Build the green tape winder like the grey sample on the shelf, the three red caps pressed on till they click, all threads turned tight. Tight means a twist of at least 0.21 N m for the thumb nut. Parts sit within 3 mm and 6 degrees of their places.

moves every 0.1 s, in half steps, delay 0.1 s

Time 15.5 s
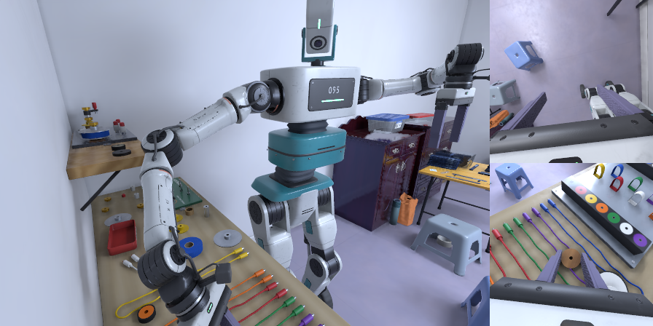C519 R498627319554583484473500404047e446538395 L663552436500600500412500453128e689505503

Re508538518
Re510542520
Re514546519
Re521548519
Re524550518
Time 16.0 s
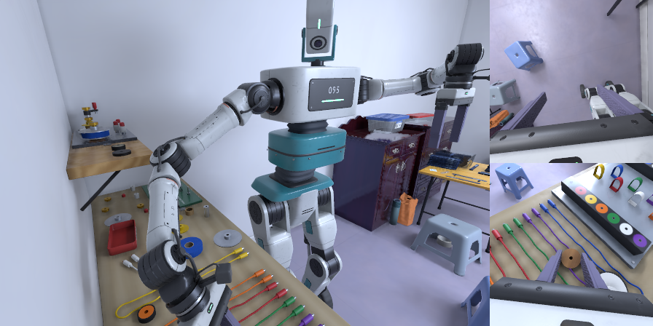C519 R498627319554583484473500404047e448548400 L663552436500600500412500453128e689505503

Re530550516
R500500500e535548512
Re541548510
Re544546507
Re543540503
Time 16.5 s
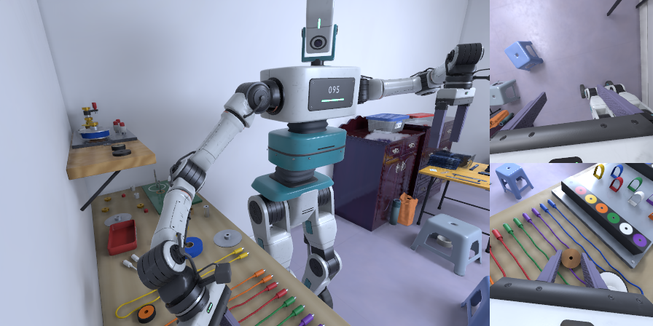C519 R498627319554583484472500404047e457562404 L663552436500600500412500453128e689505503

hold
hold
hold
R503484501
R510468505
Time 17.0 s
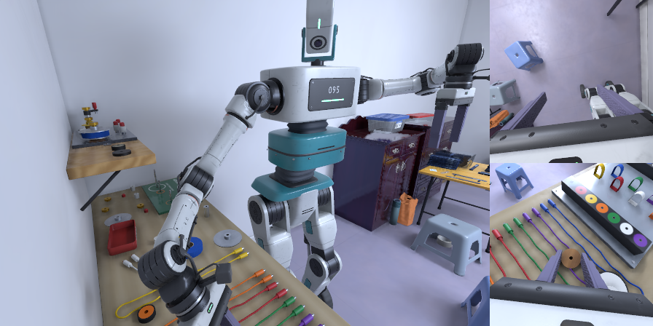C519 R498626319554583484472500404047e462566405 L663552436500600500412500453128e689505503

R531458518e497506516
R554454531
R569454539
R577458545
R580458546e510516518
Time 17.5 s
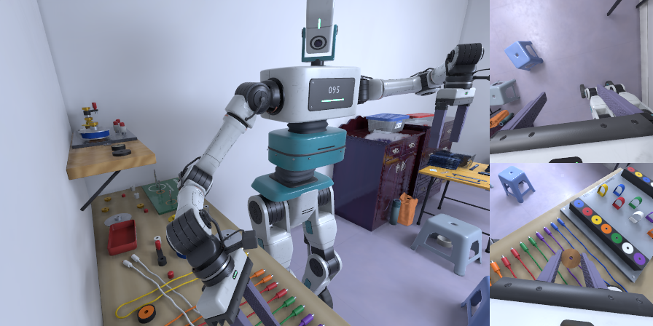C519 R511615326553583484472499404047e461568409 L663552436500600500412500453128e689505503

R579456544e514516512
R579456544e514512506
R579456544e516510499
R579454544e519510494
R578454543e523510486
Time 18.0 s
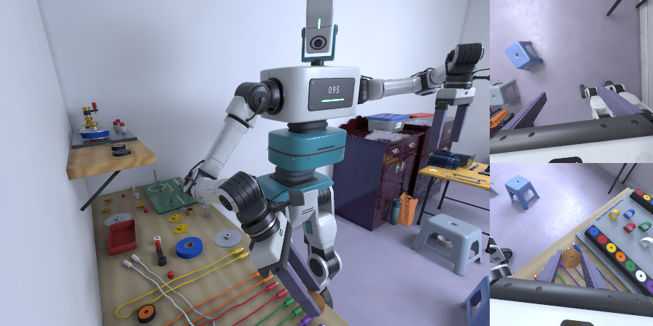C519 R535601340553583484472499404047e465572412 L663552436500600500412500453128e689505503

R576452543e528510481
R576452543e531508478
R569456539e532506475
R556464533e532506475
R541476523
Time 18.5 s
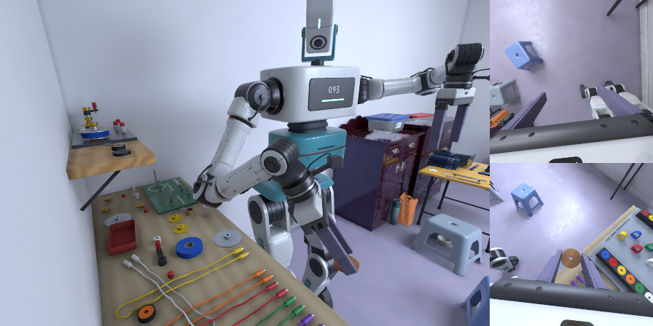C519 R553590350553583484472499404047e472574407 L663552436500600500412500453128e689505503

R528484514
R515492508
hold
hold
hold
B500500497
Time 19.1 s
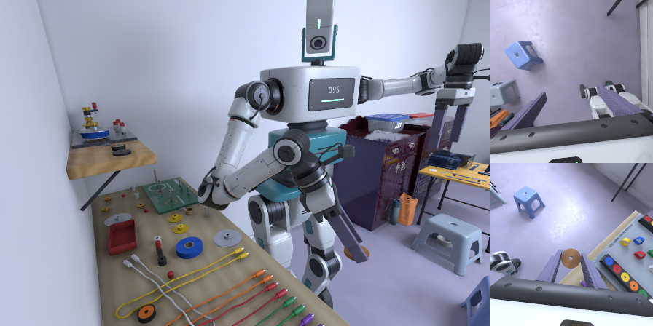C519 R558587353554583484472500404047e476575404 L663552436500600500412500453128e689505503

B500500489
B500500479
R497500499 L499500498 B500500467
B500500457
B500500447
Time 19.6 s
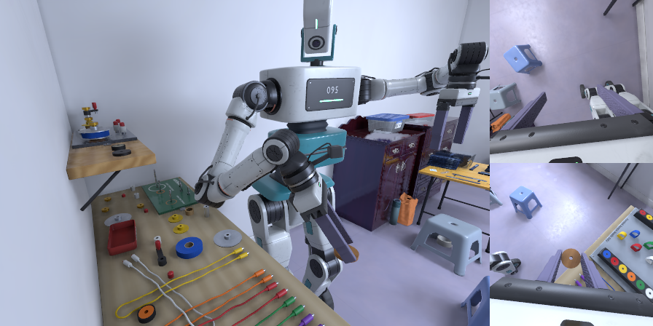C519 R548587353552583480465500406047e469575412 L659552427500600500409500460128e691505490

R498500501 B500500440
L497500499 B500500433
B500500428
B500500425
B500500423
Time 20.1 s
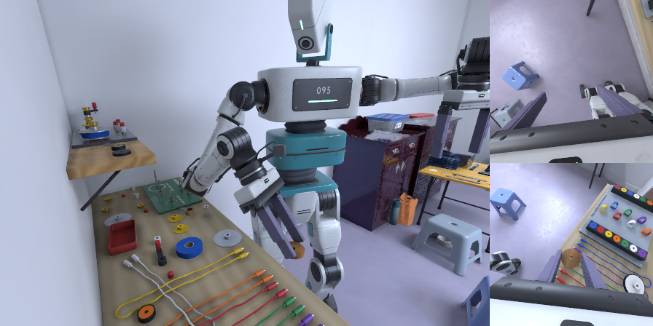C519 R517587358546583468443500418047e455575436 L643552402500600500401500484128e689505453

B500500423
B500500425
B500500429
B500500435
B500500441
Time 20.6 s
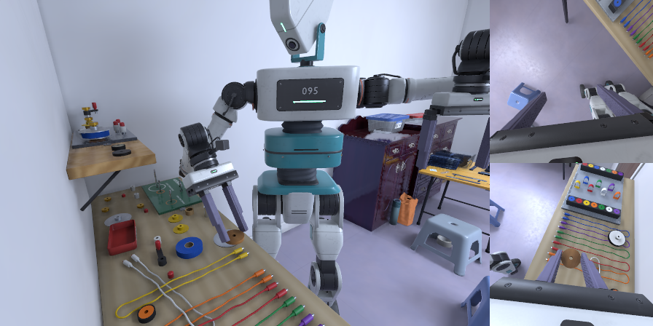C519 R485587373535583456422500437047e448575464 L619552379500600500401500512128e678505416

B500500449
B500500458
L503500499 B500500469
R501500498 B500500480
B500500491
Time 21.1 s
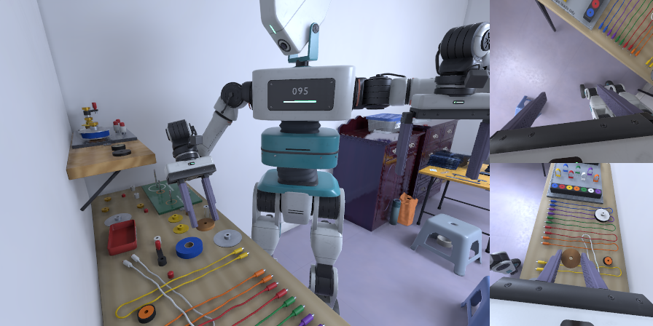C519 R469587385527583451413500451047e448575480 L602552370500600500404500528128e668505399

R503500499 L502500501
hold
hold
hold
hold
Re475482509
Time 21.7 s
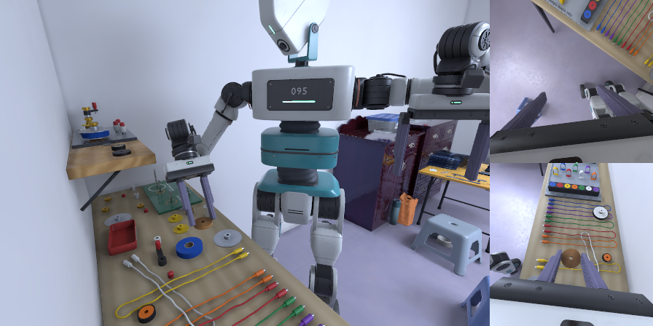C519 R469587385527583451412500452047e448575480 L602552370500600500404500529128e668505399

Re446458522
Re433444524
Re436438523
Re441434519
Re445430514
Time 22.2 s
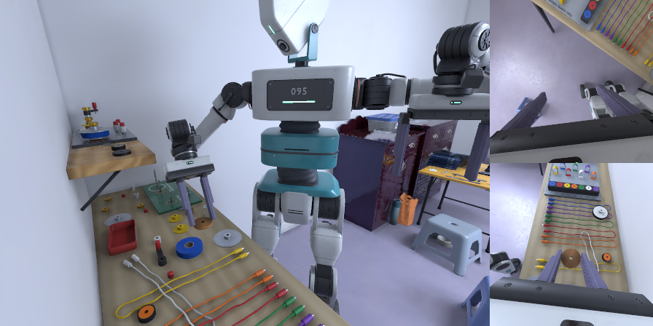C519 R469587385526583451412499452047e432560485 L602552370500600500404500529128e668505399

Re450430510
Re456430506
Re464432504
Re470436500
R500500500e474442498
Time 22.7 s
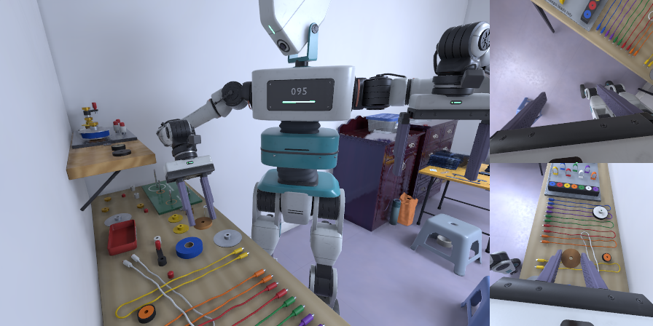C519 R469587385526583451412500452047e420541486 L602552370500600500404500529128e668505399

Re479448496
Re484454496
Re487456495
Re491466495
hold
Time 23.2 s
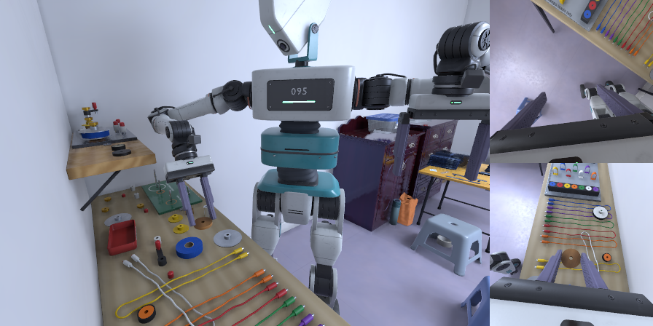C519 R469587385527583451412500452047e416529485 L602552370500600500404500529128e668505399

hold
hold
hold
R500506518
R499514540500498500500
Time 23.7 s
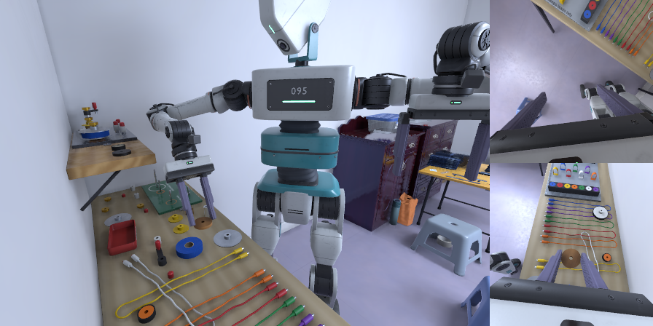C519 R469587386527583451412500452047e416529485 L602552370500600500404500529128e668505399

R491524565498496499500
R481530585
R472530593499496497500
R465528597501496498500
R459524596
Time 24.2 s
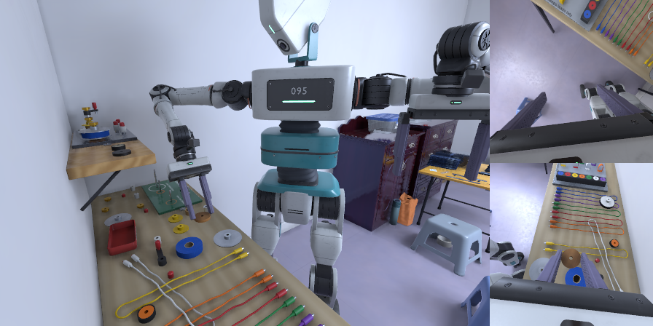C519 R464594407529582451414500449047e416510501 L602552370500600500404500529128e668505399

R455520591500498500500e528410537
R452516583e530438538
R451512573e530466547
R450510575e535486563
R448510583e543498578
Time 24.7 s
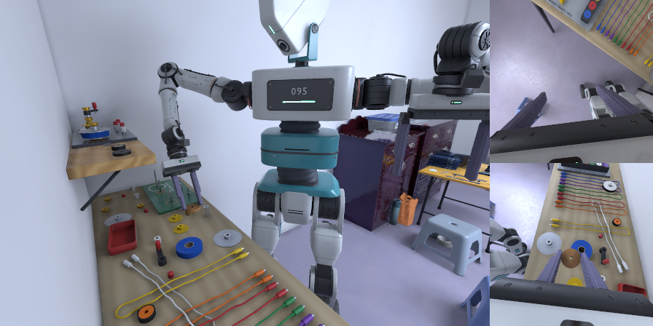C519 R450599432529582451414500449047e426489517 L602552369500600500404500529128e668505399

R445510589e547506579
R442508589e549506571
R442506589502500501500e548506559
R442506589
R442506589
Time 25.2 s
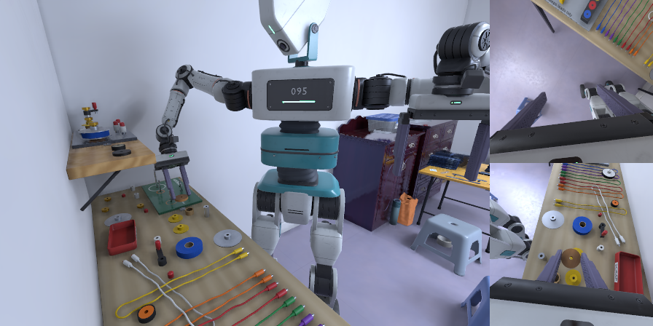C519 R434601457529582451414500449047e439491535 L602552370500600500404500529128e668505399

R442504589502502501500
R441504591
R441506591
R447510585502502501500
R455516578
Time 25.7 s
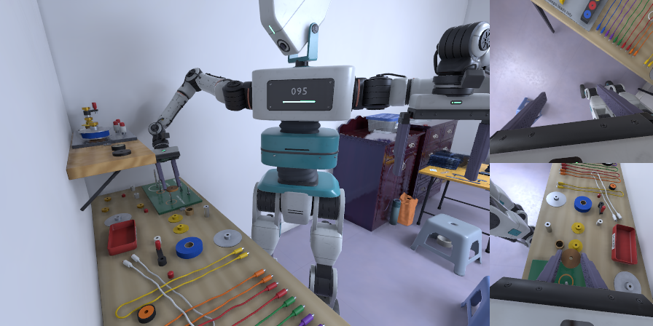C519 R418603482528582451413500450047e446495542 L602552370500600500404500529128e668505399

R467520559
R480522535
R492520516
R497510505
hold
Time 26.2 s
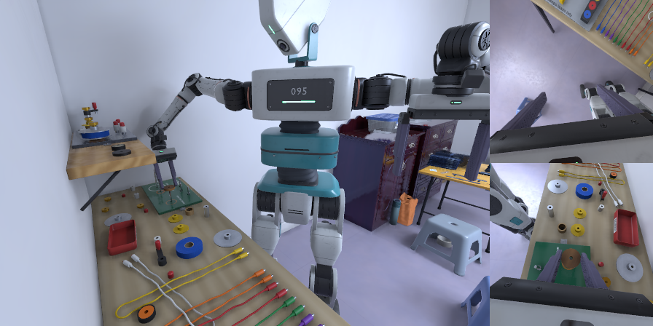C519 R413607491528583451413500451047e445499543 L602552370500600500404500529128e668505399

hold
R500504500
R502508501
R502510501
R500510500
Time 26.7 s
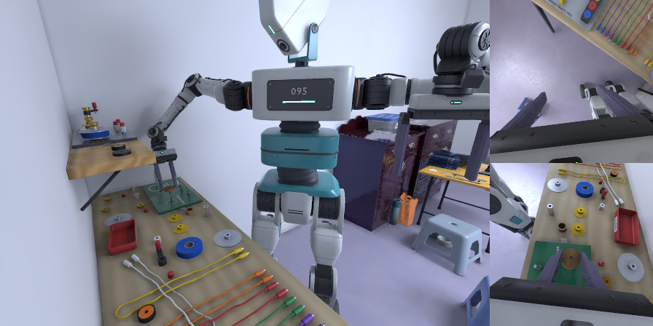C519 R413609491527583451413500451047e445500542 L602552370500600500404500529128e668505399

R499514497
R500518500
R500518500
R500516500
R500510500
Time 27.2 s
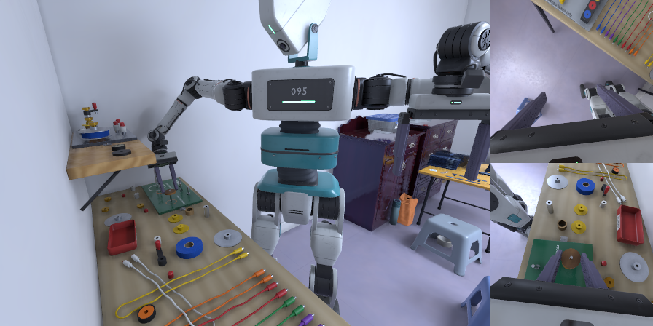C519 R413613491528583451413500451047e443503542 L602552370500600500404500529128e668505399

hold
hold
R500514500
R500528500
R500538500
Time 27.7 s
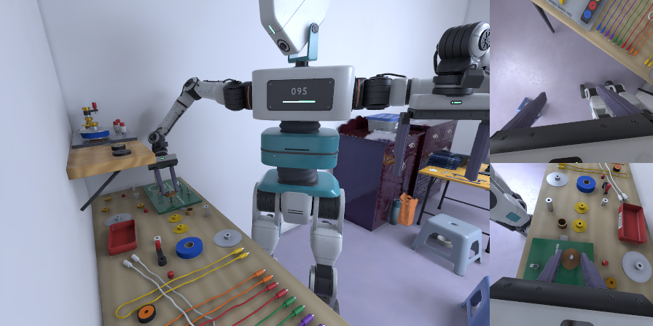C519 R413616491528583451413500450047e442505541 L602552370500600500404500529128e668505399

R500540500
R500532500
R499522502502500501514
hold
R500502500
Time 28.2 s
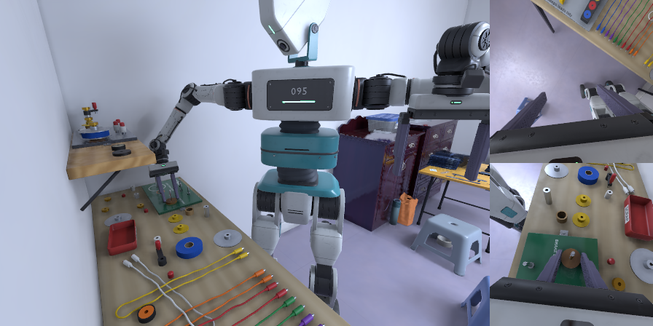C519 R413624491527583451413500451050e440510540 L602552370500600500404500529128e668505399

hold
hold
hold
R501488494500502500500
R503476481498506499495
R506476454498512499500
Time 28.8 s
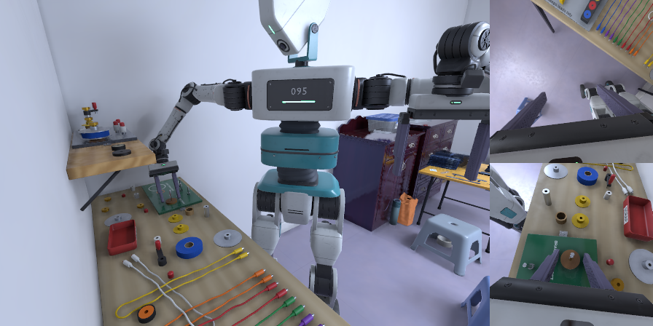C519 R413622490527583451413500452061e440509540 L602552370500600500404500529128e668505399

R510484424498516499500
R513492405498520499500
R515496397496522498500
R517498394496522498500
R516500396496522498500
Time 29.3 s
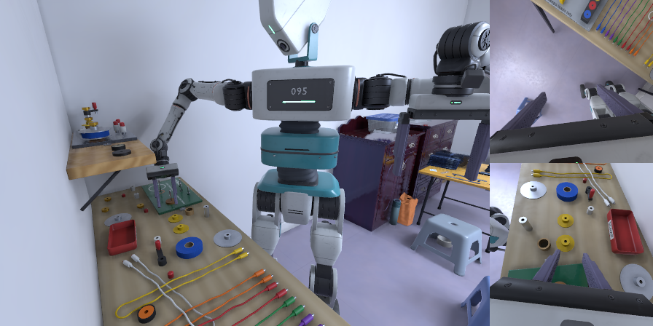C519 R417619464518582445405500469056e436505535 L602552370500600500404500529128e668505399

R516500396496522500500
R516500396496522500500
R515498397497522501500
R514498399497522501500
R516498409496518500500
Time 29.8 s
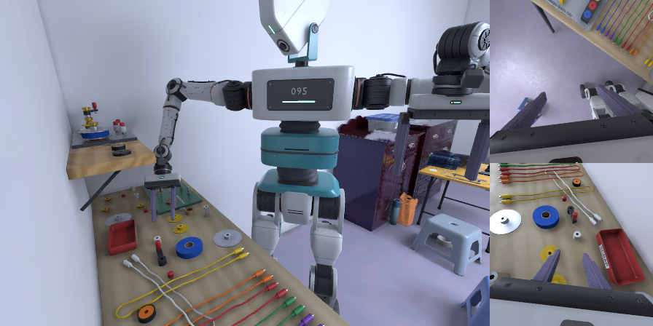C519 R421619435506580440401500490056e424504519 L602552370500600500404500529128e668505399

R513498419496516500500
R512496421497518501500
R517498414498520499500
R519498402497522501500
R519498399497522501500
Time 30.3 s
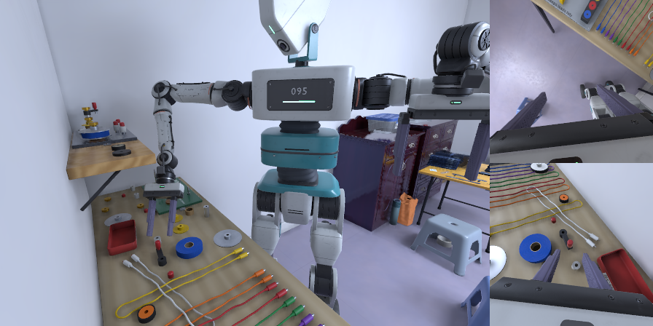C519 R426619411495578438400500508056e417511503 L602552370500600500404500529128e668505399

R519494399497522501500
R519494397496522500500e497572437
R519496397496522500500e501570428
R518494397496524503500
R522498401497524501500
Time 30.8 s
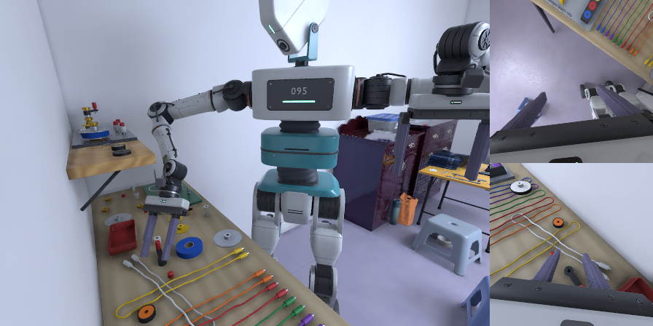C519 R431618386483577438404500526056e416527490 L602552370500600500404500529128e668505399

R522496401497524501500
R521498403496524503500
R521504412496522503500
R518508426497518501500
R511512452497512501500
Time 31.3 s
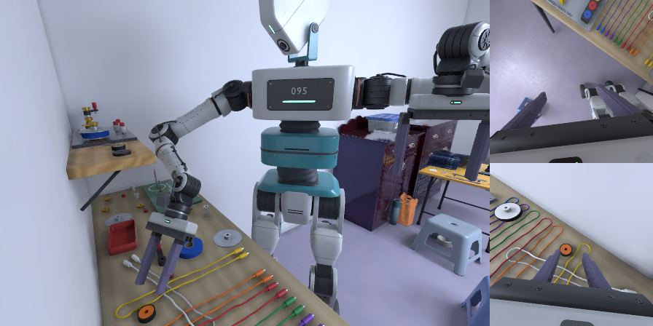C519 R437618358468575442412500548056e426547462 L602552370500600500404500529128e668505399

R504516475497508501500
R500512491
R501504498
hold
hold
R493510492
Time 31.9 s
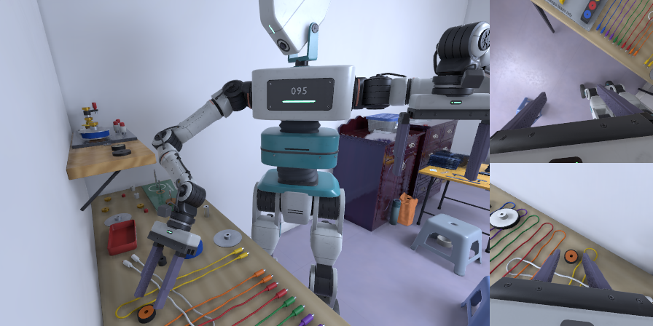C519 R438620355466574442414500551056e428549458 L602552370500600500404500529128e668505399

R487520482
R490522484
R495518493
R498512499
hold
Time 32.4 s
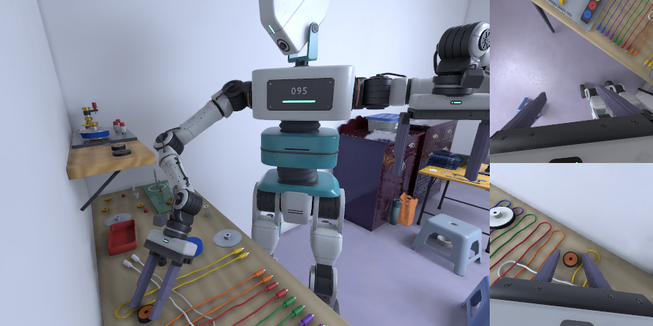C519 R436625352466574442414500551056e430551456 L602552370500600500404500529128e668505399

hold
R500500500500500500475
hold
hold
hold
hold
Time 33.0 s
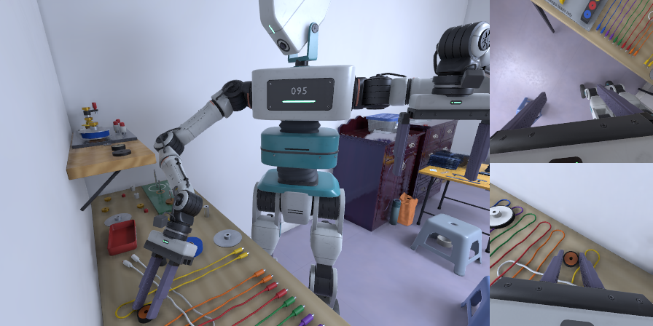C519 R436625352466574442414500551038e430551456 L602552370500600500404500529128e668505399

hold
hold
R500500500500500500490
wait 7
Re507518508
Re514532516
R502500501e519534516
Re521532516
Re521532516
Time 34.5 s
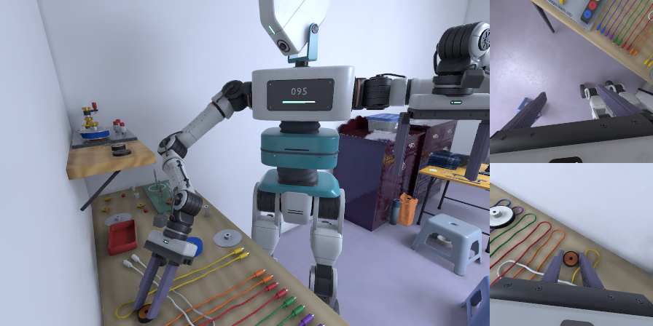C519 R436625352466574442414500551038e434558460 L602552370500600500404500529128e668505399

R497500501
hold
hold
hold
R501480503
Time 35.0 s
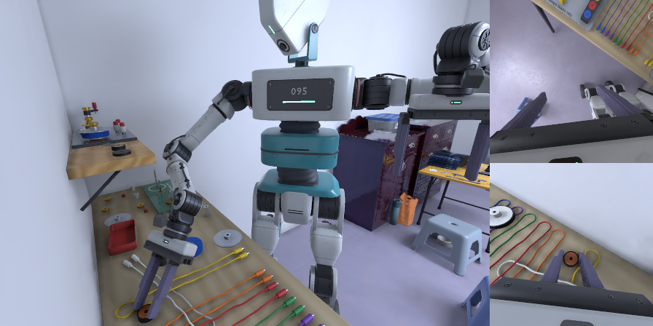C519 R436625352466574442414500551038e435560461 L602552370500600500404500529128e668505399

R499460511500504500500
R495448536497512501500
R491446565495520504500
R486458592495526504500
R480472604495530504500e485494564
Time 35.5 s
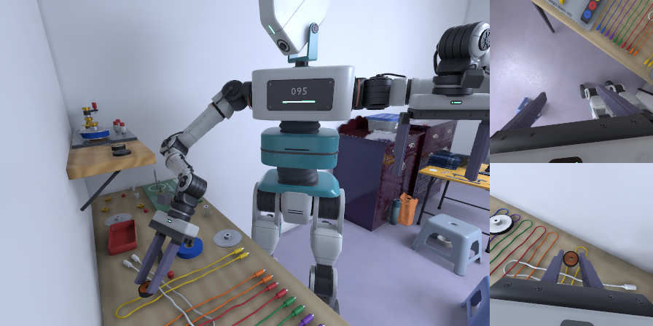C519 R434613366457572445422500562038e430557469 L602552370500600500404500529128e668505399

R474484611495530504500
R471492613498532504500
R468496614498532504500
R465498615498532504500
R463500614501532503500
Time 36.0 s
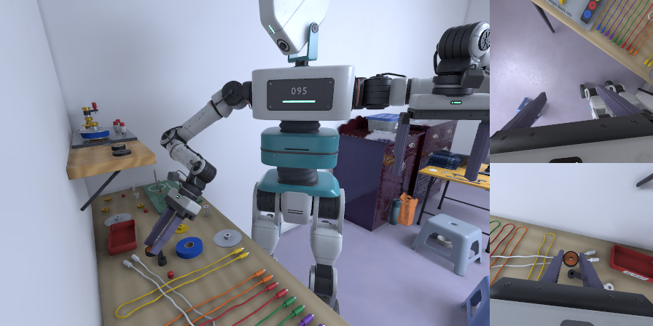C519 R427610393442569456440501580038e427553484 L602552370500600500404500529128e668505399

R462500613501532503500
R462500613500532500500
R462500613500532500500
R460500612502532501500
R460498612503532499500
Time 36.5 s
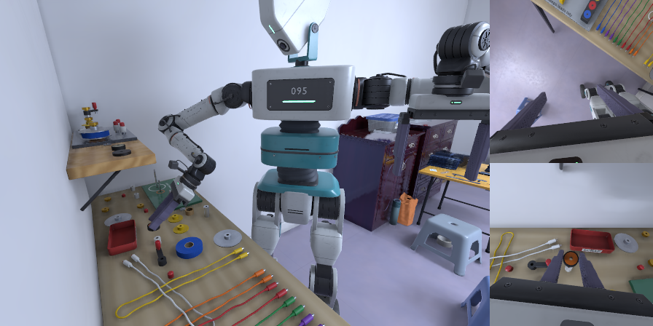C519 R416610427431568476468501595038e421537499 L602552370500600500404500529128e668505399

R461498610503532499500
R461498610501530498500
R462496611501530498500
R462494611501530498500
R462494611502530496500
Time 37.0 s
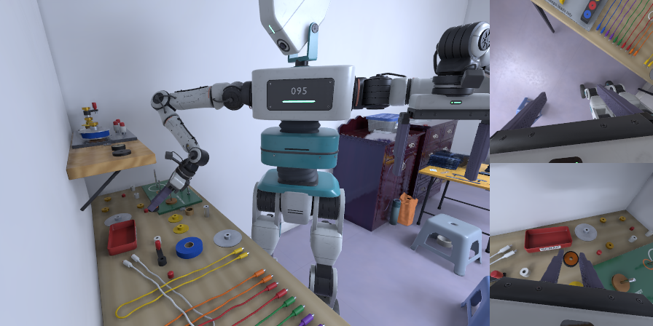C519 R405608457428569497496501600038e416511501 L602552370500600500404500529128e668505399

R464494612502530496500
R465492610502530496500
R468490610500530496500
R470488610500530496500
R470488610499530497500
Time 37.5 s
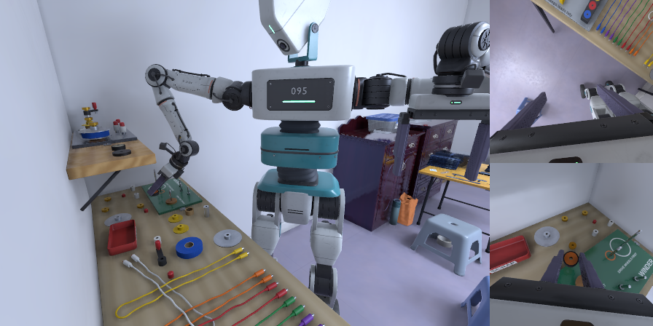C519 R396606488432572516523500597038e418488494 L602552370500600500404500529128e668505399

R471488611499528497500
R476488611500526496500
R481490603500526496500
R485492589499524497500
R492502563500516500500
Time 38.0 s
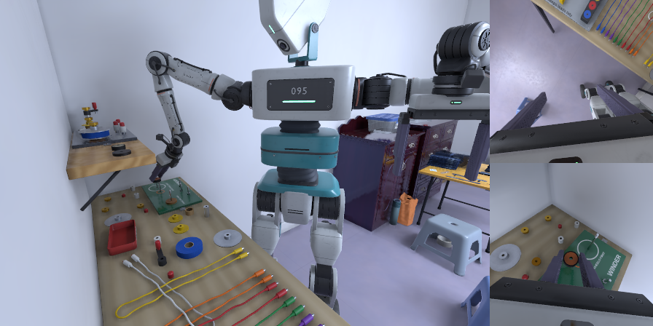C519 R389603517440574531547500588038e421479493 L602552370500600500404500529128e668505399

R496510538501510498500
R500508518
R500502504500502500500
hold
hold
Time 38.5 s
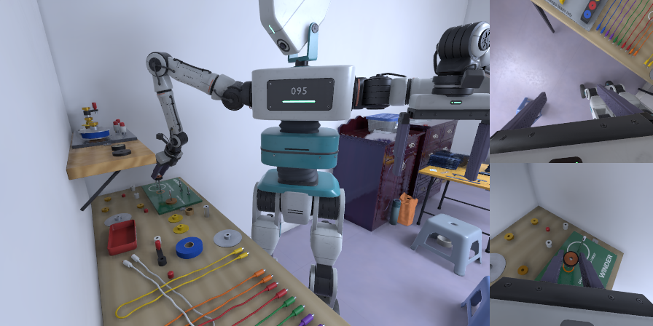C519 R389605522442574534551500586038e421480493 L602552370500600500404500529128e668505399

R500500500
hold
R500502500
R502506501
R502510501
R500512500
R501512498
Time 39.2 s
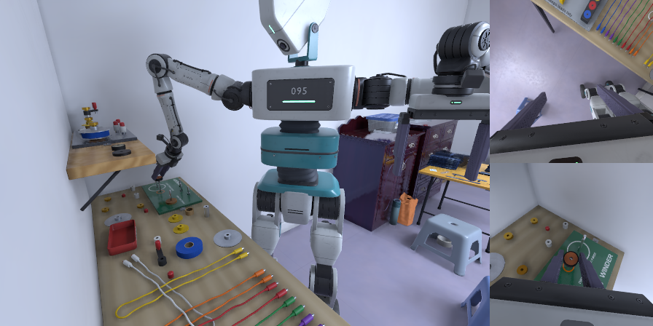C519 R389607522442574534551500586038e420482494 L602552370500600500404500529128e668505399

R500514500
R500518500
R500520500
R500514500
hold
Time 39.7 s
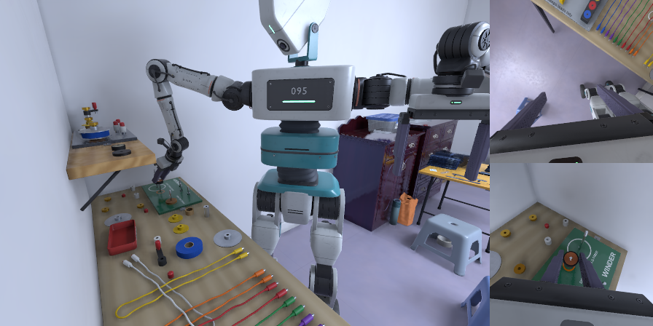C519 R389610522442574534551500586038e419486495 L602552370500600500404500529128e668505399

hold
hold
R501502498
R501496498
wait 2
R501502498
